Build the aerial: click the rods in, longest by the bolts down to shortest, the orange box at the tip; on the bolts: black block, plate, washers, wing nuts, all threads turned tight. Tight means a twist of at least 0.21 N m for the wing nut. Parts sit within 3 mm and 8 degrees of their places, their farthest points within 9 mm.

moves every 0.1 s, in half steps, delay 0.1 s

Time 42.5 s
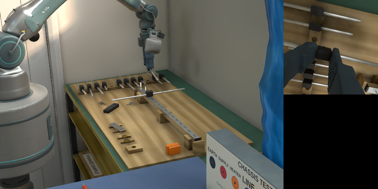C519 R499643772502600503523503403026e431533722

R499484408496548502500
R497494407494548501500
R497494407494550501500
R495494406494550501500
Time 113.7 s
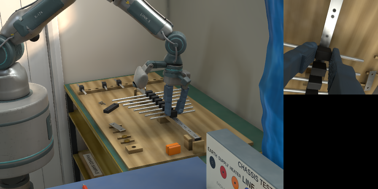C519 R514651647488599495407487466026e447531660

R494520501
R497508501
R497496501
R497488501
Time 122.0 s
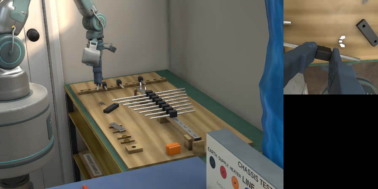C519 R445645726499600492500492400026e403502701

R577492405497536498500
R576492407498536499500
R576490407498536499500
R577490405498538499500
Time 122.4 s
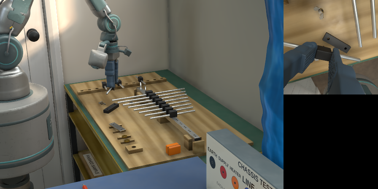C519 R460644707497600492474492404026e411503692

R576492407498538499500
R576492407498536499500
R576492407497536498500
R576492407497536498500
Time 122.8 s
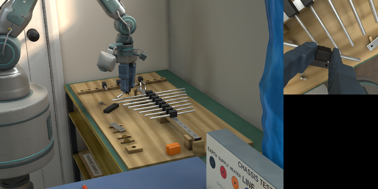C519 R476642689495600493451492413026e418505683

R576492407498538499500
R576492407498538499500
R577492409498538499500
R577492409498536499500
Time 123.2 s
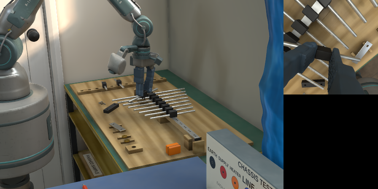C519 R491641670493600494430491429026e426510674

R575492408498536499500
R575492408498536499500
R574492410499536497500
R571496415499534497500
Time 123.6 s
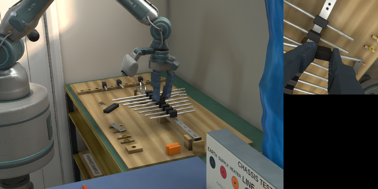C519 R506639652491600496414491449026e435517664

R562504424498530499500
R539522452498520499500
R517534478498510499500
R501524498
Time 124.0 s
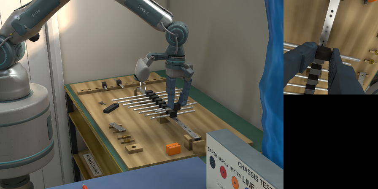C519 R517642638491600498407491465026e443527656

R498508503
hold
hold
hold
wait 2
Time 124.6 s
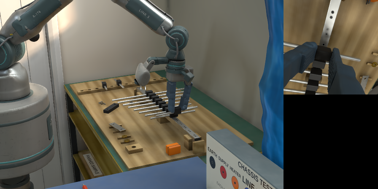C519 R517645638492600497406491466026e445529656

R495496504
hold
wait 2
R499510502498500503500
R499520502497500505500
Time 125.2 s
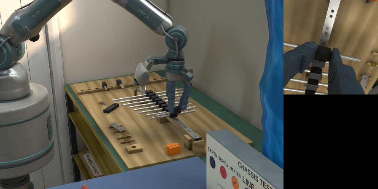C519 R517645639492600497406491466026e445528656

R499524502
R499518502499500502500
R497520501
R497524501
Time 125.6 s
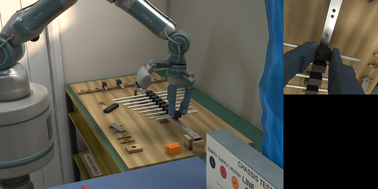C519 R517649639489599496407488466026e447532656

R496526502
R494530501
R496532502
R496530502
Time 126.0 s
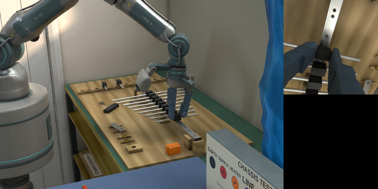C519 R517651639489599496407488466026e448533656

R496520502
R496508502
R496498502
R496490502
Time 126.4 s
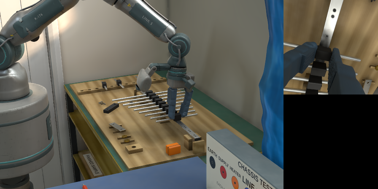C519 R517651639489599495407488466026e448534656

R496488502
hold
R497490501
hold
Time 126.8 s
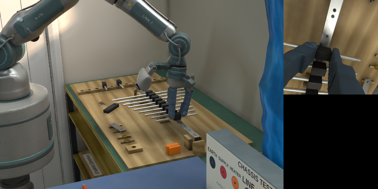C519 R517650639488599495407488466026e448532656

hold
hold
R499500502
R499504502500500500511
hold
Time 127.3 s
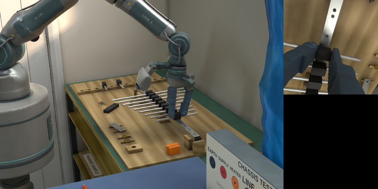C519 R517650639489599495407488466026e448532656

hold
hold
R496496502
R496478502
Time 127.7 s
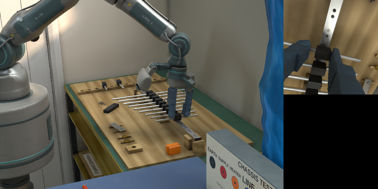C519 R517651639489599495407488466037e448533656

R493460510500496500500
R482452538501486498500
R467462572503476499500
R459478595503468499500
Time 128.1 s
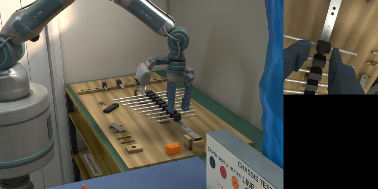C519 R516645641489599495408488463037e445529658

R455490604503464499500
R455496607503462499500
R453496608503462499500
R454498606503462499500
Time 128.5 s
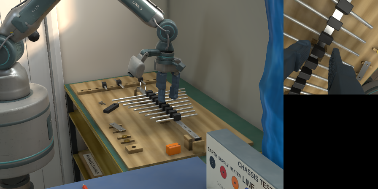C519 R508642661491599494419490442037e439520668

R454498606504464498500
R454498606503464499500
R453496608503462499500
R453498608503462499500
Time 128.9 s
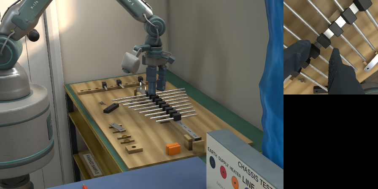C519 R499643682494600494437491423037e433515679

R454498606503464499500
R452498605503464499500
R455496604503462499500
R454498606501462498500
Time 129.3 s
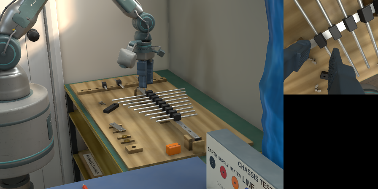C519 R490643704496600493459492409037e427513689

R455498604500462500500
R454498606500464500500
R455498604502464501500
R455498604503464499500
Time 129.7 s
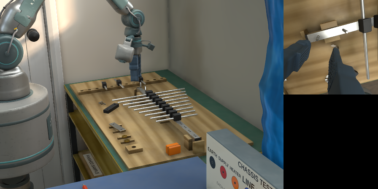C519 R482643725499600492484492402037e422512700

R453498603503462499500
R453498603500462500500
R453498603500462500500
R456502603500464500500
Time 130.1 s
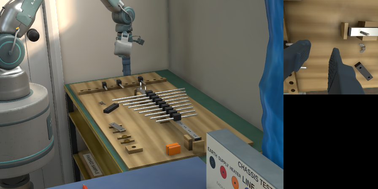C519 R473643746501600492510492401037e417513711

R458508597500466500500
R468528574500474500500
R479546546502484501500
R490552519502492501500
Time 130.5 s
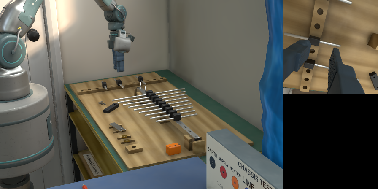C519 R465645766503600491533490406037e413517721

R497544505
R497524498
R498508496
hold
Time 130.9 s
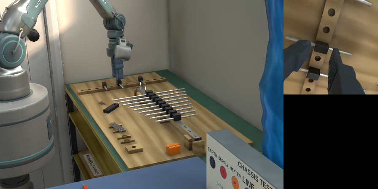C519 R464654769503600491536490407037e416522726

hold
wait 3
R501496496
R502498494
hold
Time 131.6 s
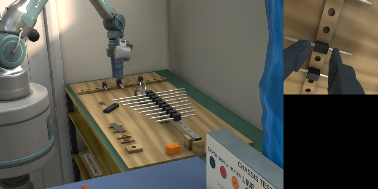C519 R464654768503600491536491407037e416522726

R498498496
hold
hold
R498508503503502499500
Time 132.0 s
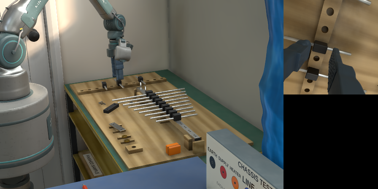C519 R464655768503600491536491407037e416522726

R497522505503504499500
R497530505
R496526502
R497514501
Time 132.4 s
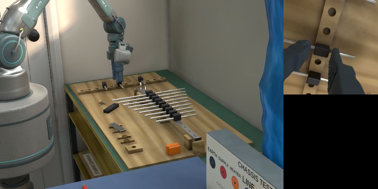C519 R463658769503600492534492407037e417524727

R498504499
R498502499500500500490
R498502499500500500490
R498502499500500500490
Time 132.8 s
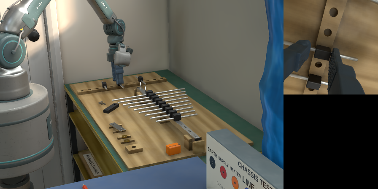C519 R463660769503600492535492407037e418525728

R498502496500500500487
hold
R498502496
hold
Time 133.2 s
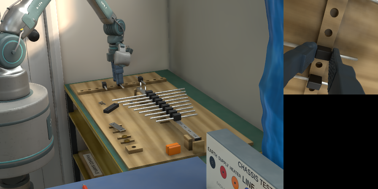C519 R463660770504600493535492407026e417525728

hold
R498480496
R499454494
R503418492500502500500
R505398482500504500500
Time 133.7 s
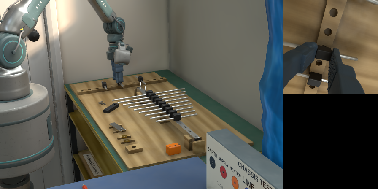C519 R463657769504600492535492407026e416523727

R516402458500514500500
R529424428500522500500
R540458404499530502500
R542480393499534502500
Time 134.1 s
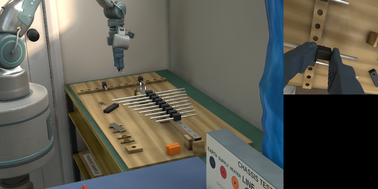C519 R466639762503600493526492404026e412513716

R542496389497536501500
R545496388498536499500
R545498388498536499500
R545498388498536499500
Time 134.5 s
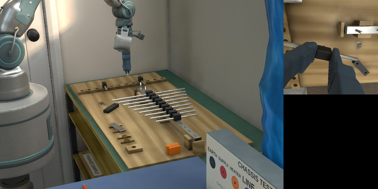C519 R475637740500600492503492400026e416510706

R542498389498534499500
R542496389498536499500
R542496389498536499500
R545498388498536499500
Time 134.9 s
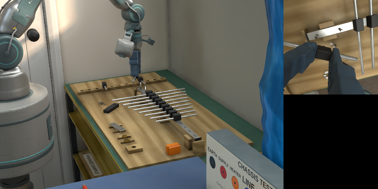C519 R484637718498600492478492403026e420509695

R545498388500534500500
R544498390500534500500
R544498390498536499500
R544498390498536499500
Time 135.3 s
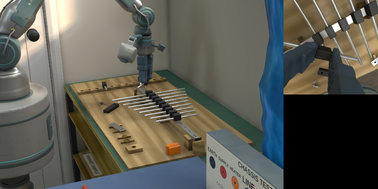C519 R493637696496600493455492411026e426510685

R544498390497536501500
R544498390498534499500
R543498392498534499500
R543498392498536499500
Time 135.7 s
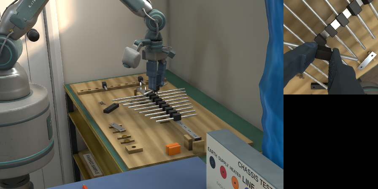C519 R502637674494600494434492425026e432514675

R545498393498536499500
R545498393498536499500
R543496392498534499500
R542500393498534499500
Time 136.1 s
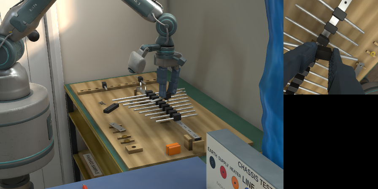C519 R510637655493600495420492441026e438519664

R539510406498532499500
R532524423498526499500
R518534454498516499500
R506536480
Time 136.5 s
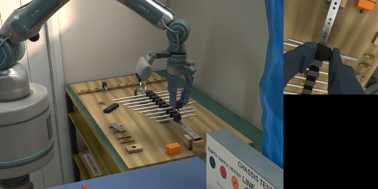C519 R519639633492600497408491463026e444528654

R499524497
hold
R498498503500500500500
hold
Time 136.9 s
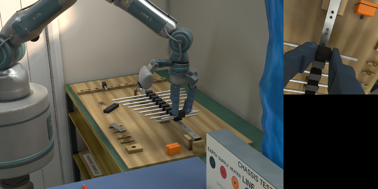C519 R520645630492600497406491466026e446532652

hold
R498508503499500502500
R498518503498500503500
R499524504
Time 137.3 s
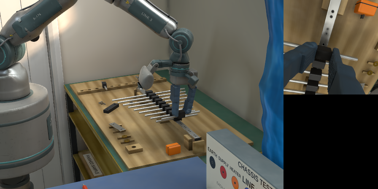C519 R520646630491600497407490466026e447532652

R498520503499500502500
R496520502
R496524502
R496528502
